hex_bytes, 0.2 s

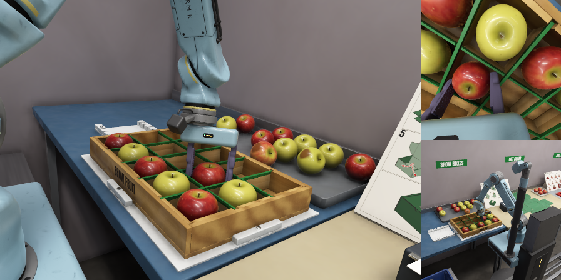R -15 242 565, -4 97 -26, -99 0 15, 64. Base. Camera 299, 2 30 95, 100 -8 0

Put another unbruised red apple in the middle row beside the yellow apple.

7F67FE81E800800800295800800800
